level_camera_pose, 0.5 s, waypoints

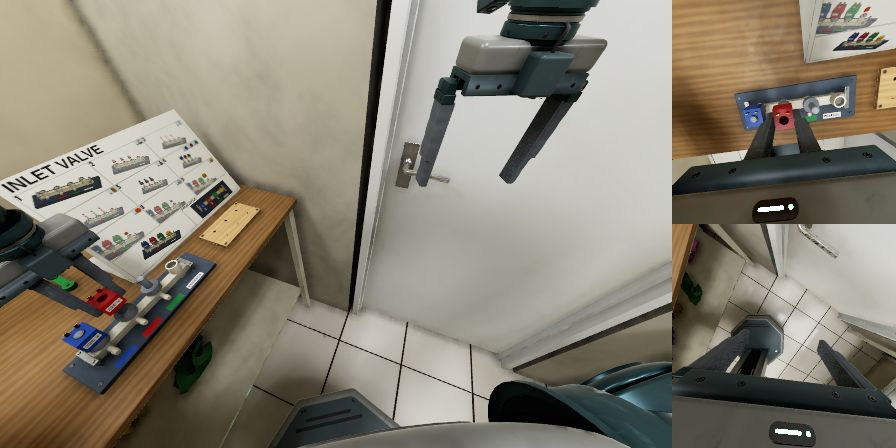R 204 197 299, 0 100 0, 100 0 6, 128. L -439 406 193, 0 100 0, 35 0 94, 33. Base. Camera 513, 0 72 70, 100 0 0
R551549325500600500600500506128 L390601298500600500535500594033 B500500500

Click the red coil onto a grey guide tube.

L390610298500600500535500594023
